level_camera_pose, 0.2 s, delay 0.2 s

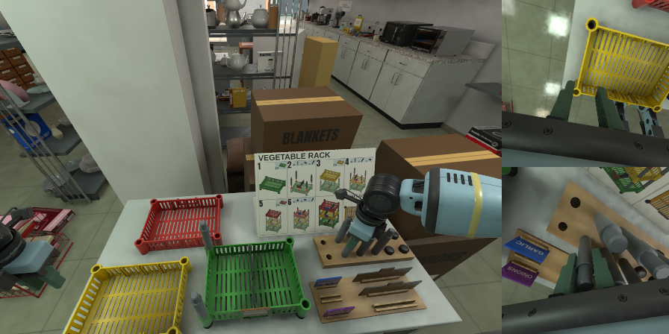R 301 547 312, 0 100 0, 64 0 77, 21. L -433 463 169, 0 100 -1, 100 0 9, 32. Base. Head -7 40. Camera 657, 0 64 77, 100 0 0
R575637328500600500564500577021 L392616292500600499600500509032 B500500500 E500500

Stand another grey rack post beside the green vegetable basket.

R573625326500600500568500574000
